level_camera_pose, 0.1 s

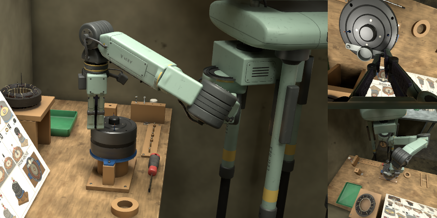R -154 586 1389, 0 100 0, 19 0 -98, 8. Base. Camera 768, 2 36 93, 100 -6 0
R462646597500600500519500402008 B500500500

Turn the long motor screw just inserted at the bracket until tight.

R462647598500600500479500402007
